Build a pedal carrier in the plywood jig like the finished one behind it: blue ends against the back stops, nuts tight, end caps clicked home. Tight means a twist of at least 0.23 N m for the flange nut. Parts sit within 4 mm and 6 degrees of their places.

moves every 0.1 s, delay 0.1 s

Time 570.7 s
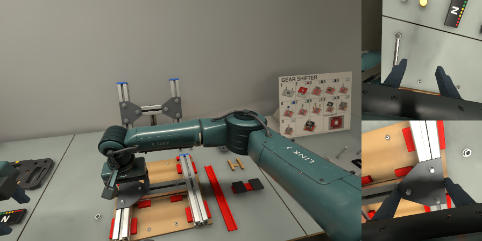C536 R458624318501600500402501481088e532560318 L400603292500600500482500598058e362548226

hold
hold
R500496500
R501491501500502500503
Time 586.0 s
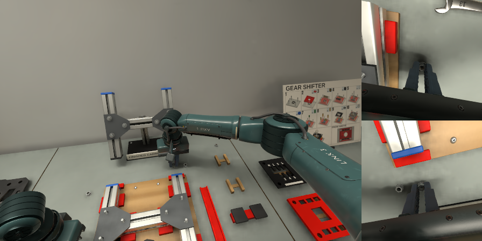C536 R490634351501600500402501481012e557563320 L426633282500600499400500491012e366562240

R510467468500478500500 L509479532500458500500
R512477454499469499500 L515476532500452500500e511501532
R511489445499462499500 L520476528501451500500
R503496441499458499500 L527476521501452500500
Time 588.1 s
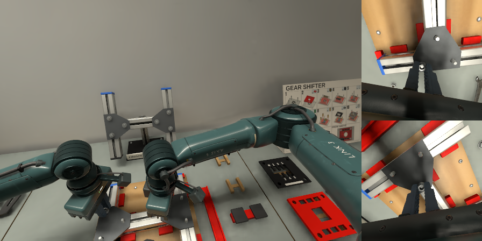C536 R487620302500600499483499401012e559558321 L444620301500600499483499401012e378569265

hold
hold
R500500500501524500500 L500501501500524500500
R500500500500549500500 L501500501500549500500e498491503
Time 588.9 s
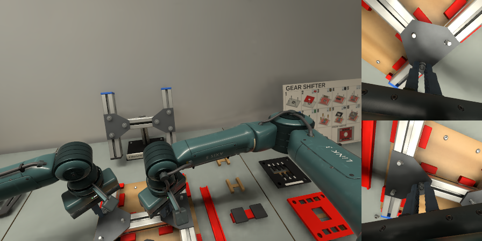C536 R487621302501600500427500432012e559562320 L444621302500600500426499433012e378566265

R501501500500561500500 L501501500500562500500e501491504
R500501500500561500500 L501501500500562500500
R500501500500561500500 L501501500500561500500
R500501500500561500500 L501501500500561500500
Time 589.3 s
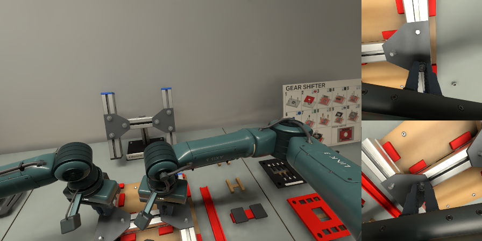C536 R487621302501600499403501524012e560567319 L444621302500600500403500525012e377563266

R500501500500561500500 L501501500499561500500
R500501500500561500500 L501501500500561500500e500491503
R500500500500562500500e500518493 L500501500500562500500
R500500500501562500500e499515494 L500501500500562500500
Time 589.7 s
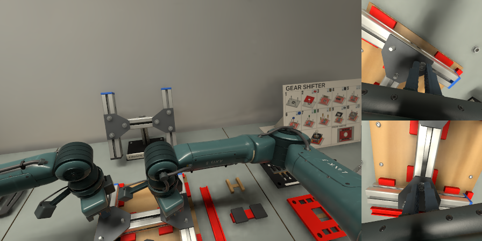C536 R487621302501600499447501585012e560572317 L444621302500600499447501585012e377560267

R500501500501561500500e500505498 L500501500500561500500
R499501500500561500500 L500501500500562500500
R499501501500562500500e500496502 L500501500500562500500
R499501501500562500500 L500501500500561500500
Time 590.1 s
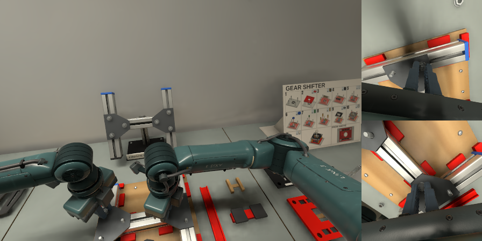C536 R487621301501600500542500591012e560577315 L444621301500600500543500590012e377557268

R500500501500561500500e501498501 L500501500500561500500
R500500500500561500500e501501500 L500501500500562500500
R500500501501562500500e500499500 L500501500500562500500
R500501501501562500500e500499500 L500501500500561499500
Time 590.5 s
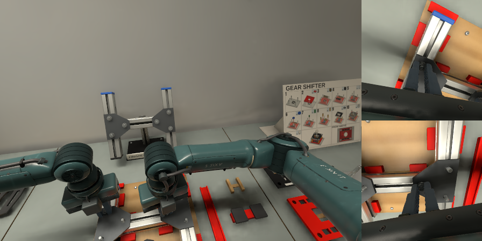C536 R487621301501600499597500525012e560576316 L444621301500600500597500524012e377555268

R500501501500562500500 L500501501500561500500
R500500501500557500500 L500501501500557500500
R500500501500537500500 L500500501500538500500
R500500501500515500500
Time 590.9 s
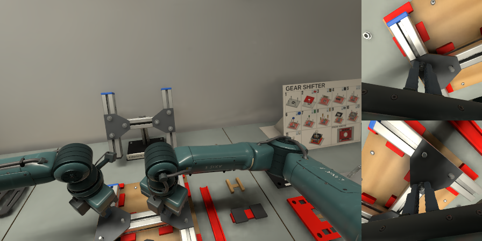C536 R487622301501600499582499443012e559578315 L444621301500600500582500443012e377553269

hold
hold
R500501500501500500510 L501501500500500500510
R500501500501500500507 L501501500500500500507
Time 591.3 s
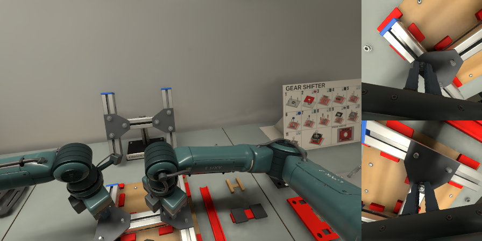C536 R487622301501600499574499432012e559579314 L444621301500600500574500433012e377553269

hold
hold
R500500500500496500500 L499500500500496500500
R500500500500475500500 L500499500500476500500
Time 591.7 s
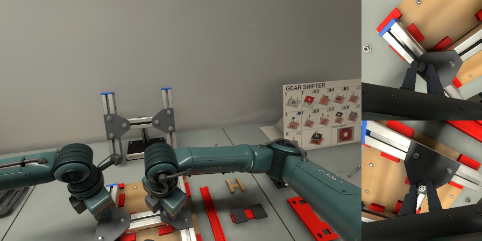C536 R487622301501600500574500432019e559579314 L444622301500600500574500432019e377553269

R500500501500453500500 L500499500500454500500e500501500
R500500500500442500500 L500499500500442500500
R500500500500440500500 L500500501500439500500
R500500500500439500500 L500500500500439500500
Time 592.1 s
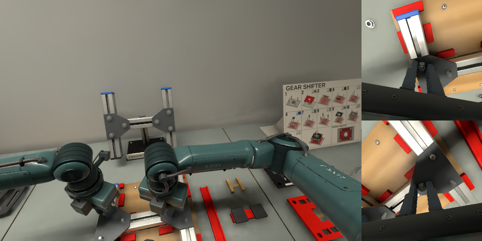C536 R487622302500600500598500481019e560575316 L444621301500600500598500480019e377553268

R500500500500439500500 L500500500500439500500
R500500500500440500500 L500500500500440500500
R500500500500440500500 L500500500500440500500e500503499
R500500500500439500500 L500500500500439500500
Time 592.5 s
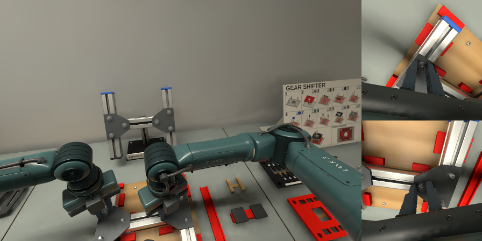C536 R487622301500600500584500554019e560569318 L444621301500600499584500554019e377556268

R500500500500439500500 L500500500500439500500
R500500500500439500500 L500501500500439500500
R500500500500439500500 L500500500500439500500
R500500500500439500500 L500500500500439500500e500504499
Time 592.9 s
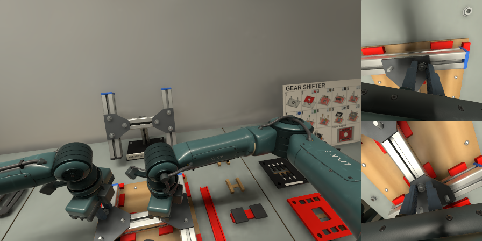C536 R487622302500600500502500600019e559564320 L444621301500600500502500600019e377559267

R500500500500439500500 L500500500500439500500
R500500500500440500500 L500500500500440500500
R500500500500440500500 L500500500500440500500
R500500500500439500500 L500500500500439500500
